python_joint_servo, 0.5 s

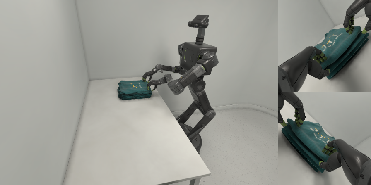R joints -20 23 15 119 51 -47 -28, 378 -299 85, 36 12 -92, 87 31 38, 34, tips 14 22 124, 21 71 125, 4 72 125, -13 72 122, -28 74 110. L joints 55 10 -104 106 -9 -80 92, 378 -107 85, 35 -13 -93, -87 32 -38, 35, tips 15 -22 124, 21 -72 125, 4 -72 125, -12 -73 122, -28 -74 109. Torso joints 389. Base. Camera 743 1194 784, -16 -86 -48, -98 18 0
right.servo_j([-0.357, 0.395, 0.260, 2.080, 0.891, -0.820, -0.495])
right.gripper.move(0.034)
right.move_thumb(0.014, 0.022, 0.124)
right.move_index(0.021, 0.071, 0.125)
right.move_middle(0.004, 0.072, 0.125)
right.move_ring(-0.013, 0.072, 0.122)
right.move_little(-0.028, 0.074, 0.110)
left.servo_j([0.959, 0.174, -1.813, 1.846, -0.153, -1.396, 1.614])
left.gripper.move(0.035)
left.move_thumb(0.015, -0.022, 0.124)
left.move_index(0.021, -0.072, 0.125)
left.move_middle(0.004, -0.072, 0.125)
left.move_ring(-0.012, -0.073, 0.122)
left.move_little(-0.028, -0.074, 0.109)
torso.move(0.389)
base.move(0.000, 0.000, 0.000)

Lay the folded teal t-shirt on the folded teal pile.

right.servo_j([-0.289, 0.442, 0.237, 2.153, 0.747, -1.084, -0.303])
right.gripper.move(0.047)
right.move_thumb(0.015, 0.015, 0.124)
right.move_index(0.021, 0.078, 0.125)
right.move_middle(0.004, 0.078, 0.125)
right.move_ring(-0.013, 0.078, 0.122)
right.move_little(-0.028, 0.081, 0.109)
left.servo_j([0.995, 0.158, -1.731, 1.870, 0.099, -1.430, 1.510])
left.gripper.move(0.046)
left.move_thumb(0.015, -0.015, 0.124)
left.move_index(0.021, -0.078, 0.125)
left.move_middle(0.004, -0.079, 0.125)
left.move_ring(-0.012, -0.079, 0.122)
left.move_little(-0.028, -0.081, 0.109)
